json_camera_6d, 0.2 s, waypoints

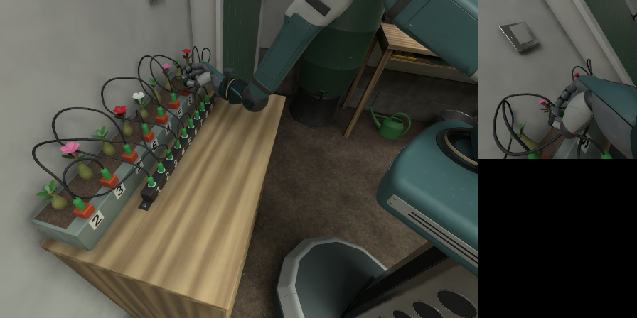R -174 -244 709, -99 12 -2, -11 -82 57, 0, tips 18 38 106, 19 51 108, 6 45 63. Base. Camera 1335, 6 -69 -72
{"arm": {"position": [-0.174, -0.244, 0.709], "rotation": [-0.053, -0.564, -0.824, -0.110, -0.817, 0.566], "gripper": 0.000, "thumb": [0.018, 0.038, 0.106], "index": [0.019, 0.051, 0.108], "middle": [0.006, 0.045, 0.063]}, "base": [0.000, 0.000, 0.000]}

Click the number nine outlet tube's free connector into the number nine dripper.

{"arm": {"position": [-0.175, -0.241, 0.713], "rotation": [-0.052, -0.565, -0.824, -0.109, -0.817, 0.567], "gripper": 0.000, "thumb": [0.019, 0.044, 0.103], "index": [0.020, 0.045, 0.104], "middle": [0.006, 0.045, 0.063]}, "base": [0.000, 0.000, 0.000]}
